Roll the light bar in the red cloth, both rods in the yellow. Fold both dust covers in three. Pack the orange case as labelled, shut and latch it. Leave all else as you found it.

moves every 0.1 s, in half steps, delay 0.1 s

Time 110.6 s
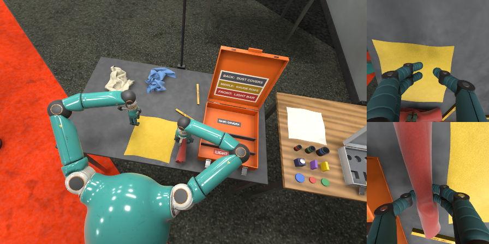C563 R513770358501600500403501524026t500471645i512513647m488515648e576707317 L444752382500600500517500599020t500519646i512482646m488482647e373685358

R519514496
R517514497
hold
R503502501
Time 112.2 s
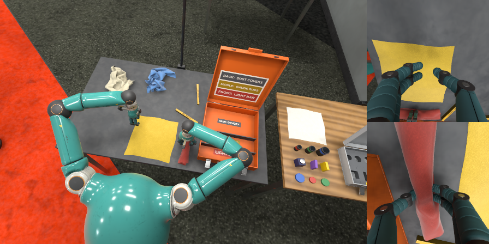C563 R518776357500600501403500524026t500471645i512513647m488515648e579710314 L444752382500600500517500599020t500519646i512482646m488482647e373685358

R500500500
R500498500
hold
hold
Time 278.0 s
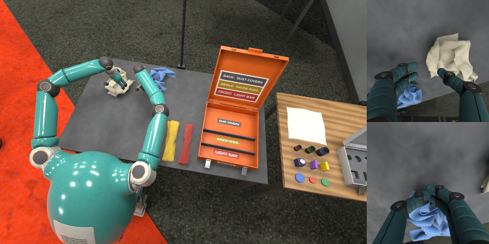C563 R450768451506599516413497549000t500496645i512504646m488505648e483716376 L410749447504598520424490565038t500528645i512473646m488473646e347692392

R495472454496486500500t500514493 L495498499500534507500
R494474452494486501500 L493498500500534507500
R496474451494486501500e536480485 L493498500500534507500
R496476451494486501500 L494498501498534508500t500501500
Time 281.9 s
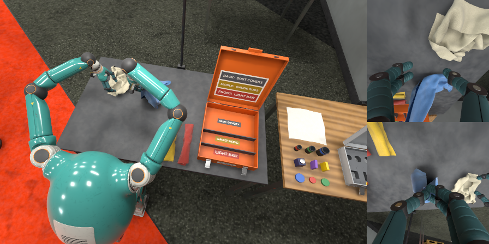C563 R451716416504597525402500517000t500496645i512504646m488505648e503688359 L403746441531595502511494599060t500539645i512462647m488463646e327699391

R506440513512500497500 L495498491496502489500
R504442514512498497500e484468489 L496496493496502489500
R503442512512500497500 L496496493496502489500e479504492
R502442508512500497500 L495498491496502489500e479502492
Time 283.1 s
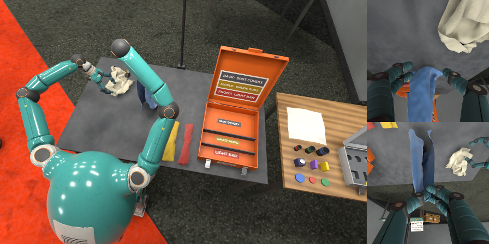C563 R453679422508587548401500517000t500496645i512505647m488505648e493673353 L401744436552585493515499599060t500539645i512462647m488463646e316703389

R501446502511500498500 L498498492498502489500
R501446502511500498500 L498498492497502490500
R499450503510500497500 L499500494498502492500
R499470503 L500500496499502494500
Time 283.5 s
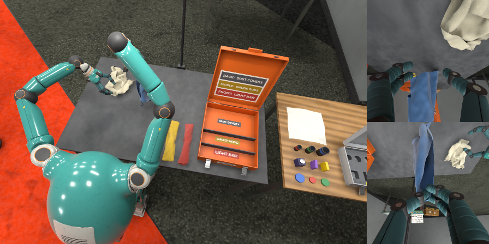C563 R453667422509583555401499517000t500496645i512505647m488505648e488668351 L400743434558581490516500599060t500539645i512462647m488463646e313705388

L499500498
hold
R503500501
hold
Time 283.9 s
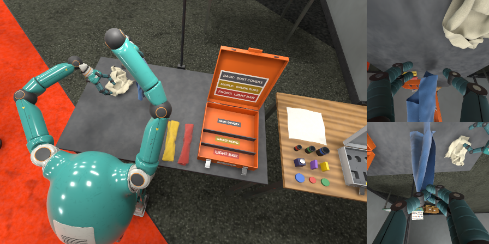C563 R453663423510582556401500517000t500496645i512505647m488505648e486667351 L400743434561579489517500599060t500539645i512462647m488463646e312706387

hold
hold
hold
hold
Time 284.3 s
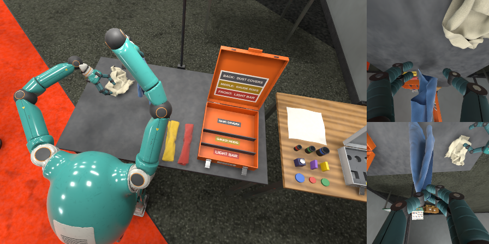C563 R453663423510582556401500517000t500496645i512505647m488505648e486667351 L400743434560579489517500599060t500539645i512462647m488463646e312706387

hold
hold
hold
hold
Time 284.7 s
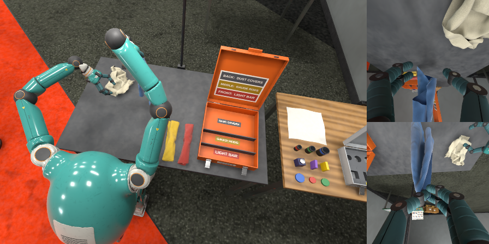C563 R453663423510582556401500517000t500496645i512505647m488505648e486667351 L400743434560579489517500599060t500539645i512462647m488463646e312706387

hold
hold
hold
hold
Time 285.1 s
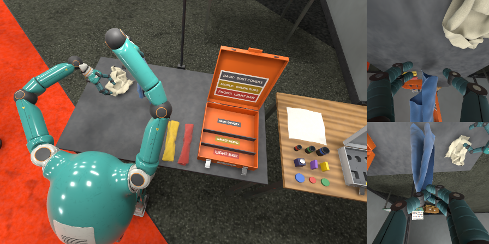C563 R453663423510582556401500517000t500496645i512505647m488505648e486667351 L400743434560579489517500599060t500539645i512462647m488463646e312706387

hold
hold
hold
hold
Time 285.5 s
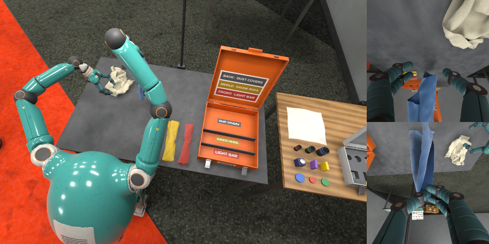C563 R453663423510582556401500517000t500496645i512505647m488505648e486667351 L400743434560579489517500599060t500539645i512462647m488463646e312706387

hold
hold
hold
hold
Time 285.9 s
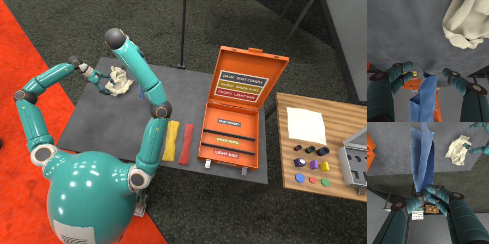C563 R453663423510582556401500517000t500496645i512505647m488505648e486667351 L400743434560579489517500599060t500539645i512462647m488463646e312706387

hold
hold
hold
hold
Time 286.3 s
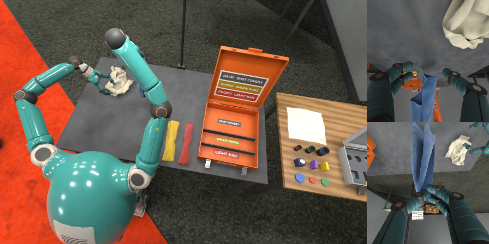C563 R453663423510582556401500517000t500496645i512505647m488505648e486667351 L400743434560579489517500599060t500539645i512462647m488463646e312706387

hold
hold
hold
hold
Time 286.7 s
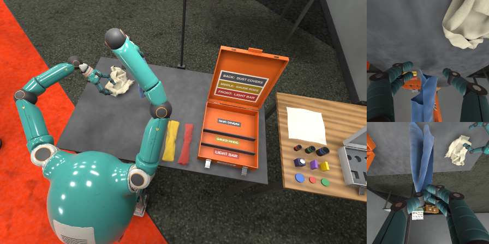C563 R453663423510582556401500517000t500496645i512505647m488505648e486667351 L400743434560579489517500599060t500539645i512462647m488463646e312706387

hold
hold
hold
hold
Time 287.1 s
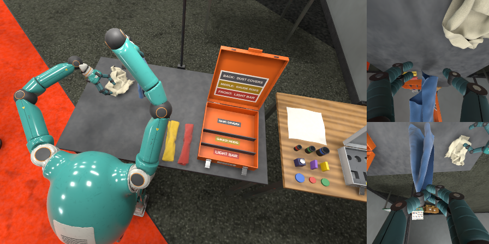C563 R453663423510582556401500517000t500496645i512505647m488505648e486667351 L400743434560579489517500599060t500539645i512462647m488463646e312706387

hold
hold
hold
hold
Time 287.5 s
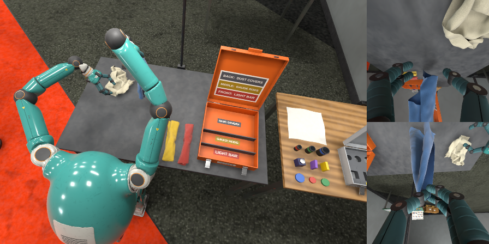C563 R453663423510582556401500517000t500496645i512505647m488505648e486667351 L400743434560579489517500599060t500539645i512462647m488463646e312706387

hold
hold
hold
hold
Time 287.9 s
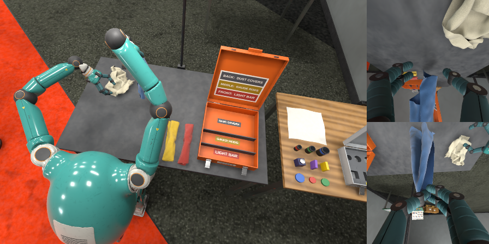C563 R453663423510582556401500517000t500496645i512505647m488505648e486667351 L400743434560579489517500599060t500539645i512462647m488463646e312706387

hold
hold
hold
hold
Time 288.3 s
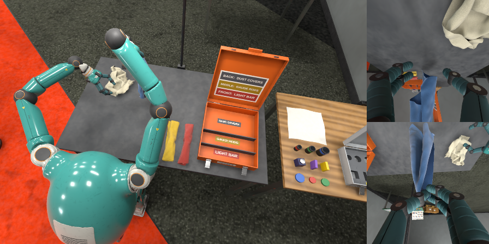C563 R453663423510582556401500517000t500496645i512505647m488505648e486667351 L400743434560579489517500599060t500539645i512462647m488463646e312706387

hold
hold
hold
hold
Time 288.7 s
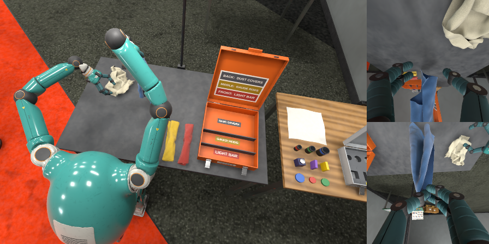C563 R453663423510582556401500517000t500496645i512505647m488505648e486667351 L400743434560579489517500599060t500539645i512462647m488463646e312706387

hold
hold
hold
hold
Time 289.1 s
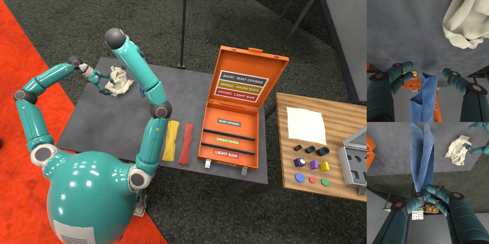C563 R453663423510582556401500517000t500496645i512505647m488505648e486667351 L400743434560579489517500599060t500539645i512462647m488463646e312706387

hold
hold
hold
hold
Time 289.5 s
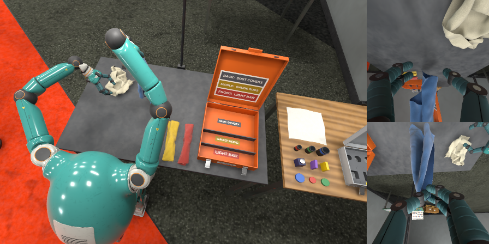C563 R453663423510582556401500517000t500496645i512505647m488505648e486667351 L400743434560579489517500599060t500539645i512462647m488463646e312706387

hold
hold
hold
hold
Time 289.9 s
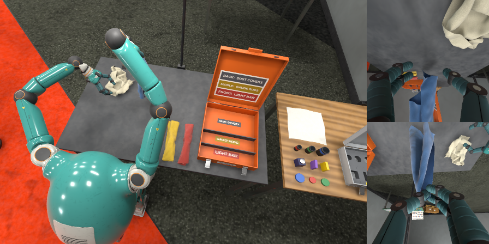C563 R453663423510582556401500517000t500496645i512505647m488505648e486667351 L400743434560579489517500599060t500539645i512462647m488463646e312706387

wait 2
R501500506504502500500 L508502493500488493500t500495500i500505500m500505501
R506498513509506499500 L517502485502478487500
R508498514508508498500 L519502481502472485500t500495500i500505500m500505500
R508498514508508498500 L520502483502472485500t500495500i500505500m500504500
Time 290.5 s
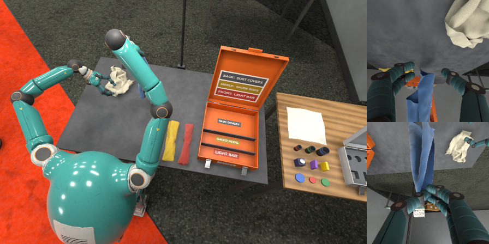C563 R454663425512579560402500521000t500496645i512505647m488505648e486667351 L403744431567574499504499600051t500535646i512466647m488467647e307706384

R507498515508508498500e500498496 L518504484501472483500t500493499i500505499m500505499
R507498515508508498500e501498495 L518504484501472483500t500497500i500503500m500502500
R507498515508506498500 L519504481500472484500t500493499i500506499m500506499
R507498515509506499500 L521502480502472485500t500501500i500499500m500500501
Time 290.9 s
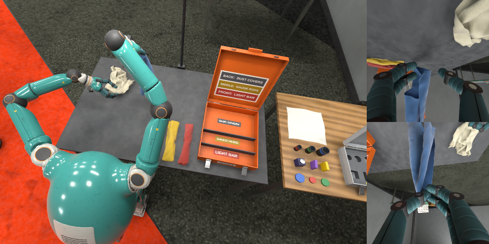C563 R456662428517576563403500525000t500496645i512505647m488505648e486667350 L407744429574567512485498599043t500530645i512470646m488470646e302706381

R509500515509508499500 L522504482502472485500i500499500m500499500
R507498515508508498500 L525504483502474485500e496478489
R506498513508506498500 L527504486503478486500e506470494
R504498511508506498500 L525504487506480487500
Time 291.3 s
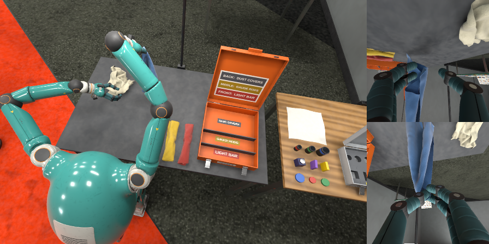C563 R457662431521572566405500530000t500496645i512505647m488505648e486667351 L412745425577558528466499594043t500530645i512471646m488470646e299703378

R507498512507506496500 L527506486506482487500
R507498515505506497500 L528506485506482487500
R505498516506506499500 L531506486507482489500
R507500515508508498500 L536506485509478488500e518564534
